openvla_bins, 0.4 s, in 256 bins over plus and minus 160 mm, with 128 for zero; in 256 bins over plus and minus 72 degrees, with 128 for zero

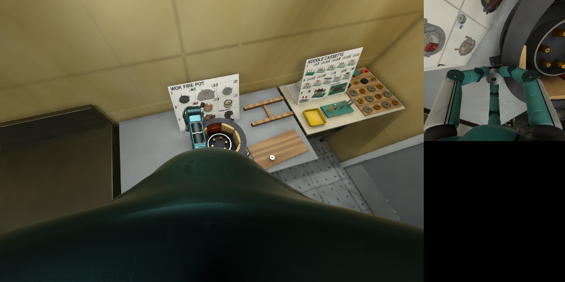R -106 -83 894, 0 41 91, 37 85 -38, 22, tips 0 -19 151, 16 9 151, -17 10 152. Base. Camera 911, 0 -41 -91

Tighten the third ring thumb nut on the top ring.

128 129 128 127 114 97 41 128 110 137 150 140 143 104 142 145 128 128 128
